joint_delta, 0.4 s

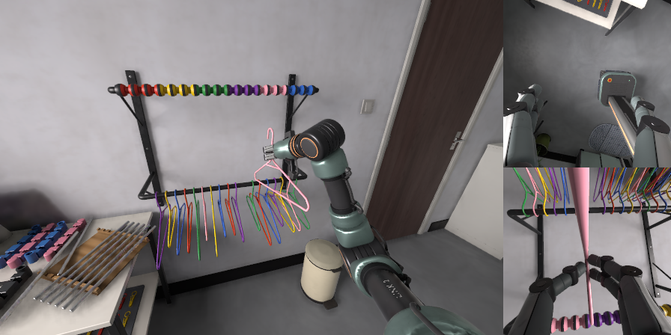R joints 50 41 120 32 -101 -66, 595 -394 446, 90 -15 -42, 17 98 3, 2, tips 0 -10 145, 12 9 146, -12 9 146. L joints 16 124 119 -53 90 -66, 349 400 353, 0 0 -100, 0 -100 0, 126, tips 0 75 145, 12 -74 147, -12 -74 147. Torso joints 595. Base. Head -30 23. Camera 133 -46 642, 80 -46 -39, -50 -87 0

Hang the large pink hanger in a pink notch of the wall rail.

R617498356475566409498t500505498i500497499m500497499 B500500500
